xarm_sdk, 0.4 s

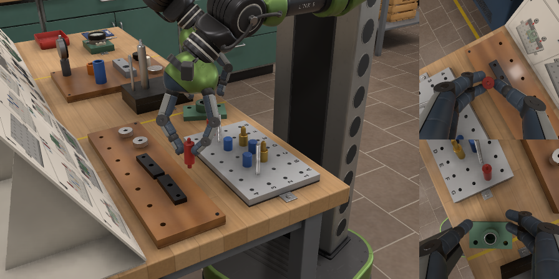R 333 -29 77, 21 28 -94, 79 -61 0, 51, tips 0 -35 146, 12 34 146, -12 34 147. L 555 146 98, 38 27 -89, 59 -81 1, 10, tips 0 14 146, 12 -14 147, -12 -11 147. Base. Camera 1001 628 468, -63 -61 -48, -68 73 -3
right.set_servo_cartesian([333.4, -29.3, 76.7, -179.7, -20.2, 52.3])
right.set_gripper_position(345)
right.move_thumb(0.0, -34.7, 145.8)
right.move_index(11.5, 33.7, 146.4)
right.move_middle(-11.5, 33.6, 146.9)
left.set_servo_cartesian([555.0, 146.1, 97.9, 179.6, -27.7, 36.1])
left.set_gripper_position(68)
left.move_thumb(0.0, 14.3, 145.8)
left.move_index(11.5, -14.2, 147.0)
left.move_middle(-11.5, -11.5, 147.0)
base.move(0.0, 0.0, 0.0)

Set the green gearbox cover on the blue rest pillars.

right.set_servo_cartesian([310.3, -58.1, 67.9, -179.7, -17.7, 56.9])
right.set_gripper_position(344)
right.move_thumb(0.0, -35.4, 145.7)
right.move_index(11.5, 33.8, 146.4)
right.move_middle(-11.5, 33.7, 146.8)
left.set_servo_cartesian([479.0, 222.6, 103.8, 179.9, -27.8, 36.1])
left.set_gripper_position(0)
left.move_thumb(0.0, 10.2, 144.6)
left.move_index(11.5, -10.3, 145.9)
left.move_middle(-11.5, -8.0, 145.9)
base.move(0.1, -0.1, 0.0)
